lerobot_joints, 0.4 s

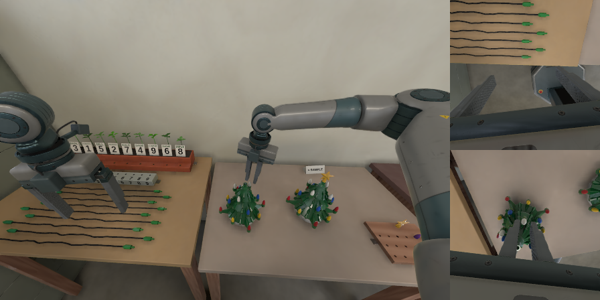R joints 107 39 -105 114 99 -78 107, 553 -168 930, 2 3 -100, -56 -83 -4, 22. L joints 137 59 -123 134 112 -82 66, 416 302 1014, 0 0 -100, 0 -100 0, 128. Torso joints 630. Base. Camera 143 -10 1372, 81 -10 -58, -12 -99 0
{"right_j1.pos": 106.9, "right_j2.pos": 39.0, "right_j3.pos": -105.3, "right_j4.pos": 113.8, "right_j5.pos": 99.4, "right_j6.pos": -78.5, "right_j7.pos": 106.6, "right_grip.pos": 17, "left_j1.pos": 136.9, "left_j2.pos": 59.4, "left_j3.pos": -122.7, "left_j4.pos": 133.6, "left_j5.pos": 112.4, "left_j6.pos": -81.9, "left_j7.pos": 66.0, "left_grip.pos": 100, "t1.pos": 629.6, "forward.pos": 0.0, "left.pos": 0.0, "turn_left.pos": 0.0}

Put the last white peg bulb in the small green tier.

{"right_j1.pos": 111.0, "right_j2.pos": 52.0, "right_j3.pos": -105.7, "right_j4.pos": 122.4, "right_j5.pos": 101.2, "right_j6.pos": -81.8, "right_j7.pos": 99.9, "right_grip.pos": 17, "left_j1.pos": 136.8, "left_j2.pos": 59.4, "left_j3.pos": -122.8, "left_j4.pos": 133.7, "left_j5.pos": 112.3, "left_j6.pos": -81.8, "left_j7.pos": 66.0, "left_grip.pos": 100, "t1.pos": 630.5, "forward.pos": 0.1, "left.pos": 0.0, "turn_left.pos": 0.0}
